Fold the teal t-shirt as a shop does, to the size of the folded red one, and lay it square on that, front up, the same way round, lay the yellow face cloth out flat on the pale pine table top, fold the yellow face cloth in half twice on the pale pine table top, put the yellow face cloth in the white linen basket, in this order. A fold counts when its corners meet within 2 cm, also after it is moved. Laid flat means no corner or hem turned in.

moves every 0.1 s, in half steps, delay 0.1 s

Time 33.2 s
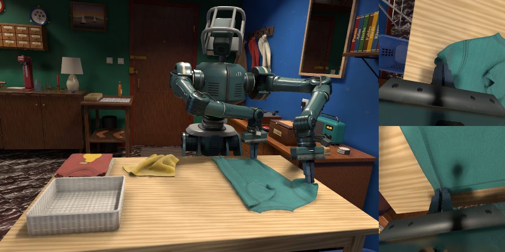C514 R583607532511599502402511482005e508541500 L616597456512593466402506482002e649516532

R489484497504500482500 L459456493499500489500
R487486498504500482500 L454458491499500489500
R485488497504500482500 L451466491500502491500
R483490498504500482500 L448472488500500491500
R485492497502500483500 L443480488499500489500
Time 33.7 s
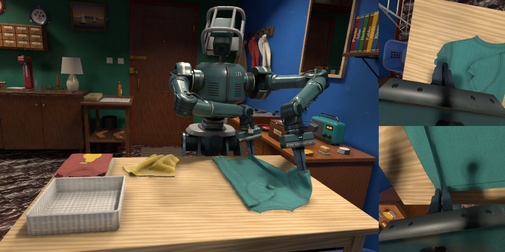C514 R579603532528596506406529483005e494542497 L604585454519592465402514483002e639510526

R482494496502500483500 L439486488499502489500
R482496496504500482500 L440494490498502492500
R482498496504500482500 L440500490498500492500
R484500495504500482500 L441508489500500491500
R485502497504500482500 L444516490500500491500
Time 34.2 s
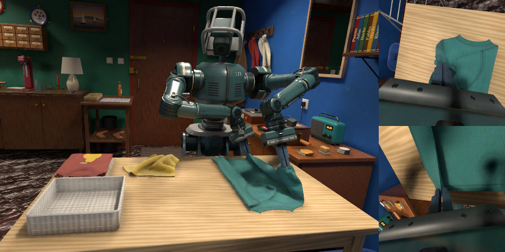C514 R575601531543590508411543484005e482544498 L589583451526589464404522483002e626510520

R483504498505500484500 L448524492500502491500
R485506497502500483500 L452528492497502490500
R487508498502500483500 L459532493497502490500
R490508499504500482500 L465538494500502491500
R493508499504500482500 L475540496500500491500
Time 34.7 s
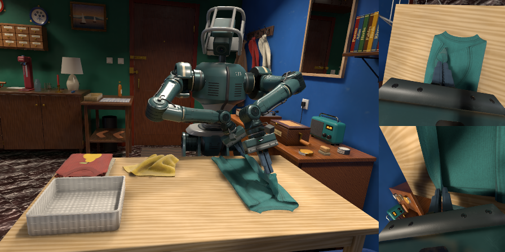C514 R570603530558580511421559486005e466549503 L574590449535586463406531484002e607517515

R495510498503500485500 L480538497498500492500
R496508500502500487500 L487534498499500494500
R497506499501500490500 L493528499500502496500
R500504500501500493500 L497518499500502496500
L500510500
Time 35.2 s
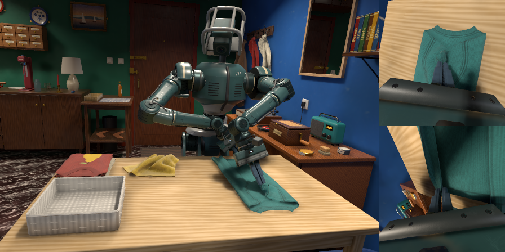C514 R569605530568572512429569487005e459552507 L570600448540583462408537484002e599524514

R500502500502500499500 L501506502
hold
hold
hold
hold
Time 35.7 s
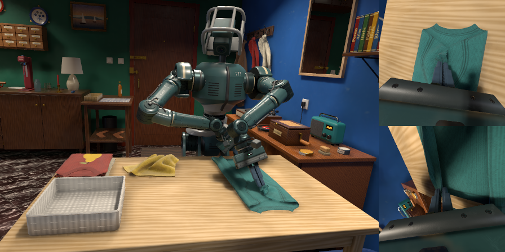C514 R569605530569571513430570488005e459552507 L570601448540583462409537484002e599524514

hold
hold
R501500502
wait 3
R501496502500500500510 L500500500500500500513
R503492501500500500519 L502500499500500500522
R504492500
R504496500
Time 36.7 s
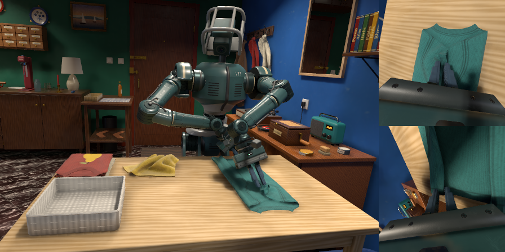C514 R570604530569571513430570488024e460552506 L571601448540583462409537484020e599524514

R497498499 L497500499498500501500
R490500499 L491500500497500504500
R482500496 L482500496498500505500
R475502496 L472502495496500509500
R467502493 L465504494494500515500
